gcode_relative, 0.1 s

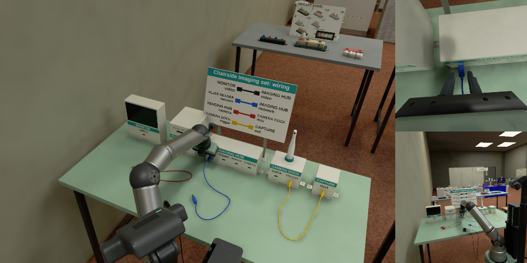R 196 -638 69, 0 -45 -89, -100 0 -1, 29. Base. Camera -278 434 1071, 36 -72 -59, -90 -44 0

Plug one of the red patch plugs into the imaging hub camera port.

G91 G1 X8.5 Y10.5 Z12.7 A0.0 B0.0 C2.2 S28.8
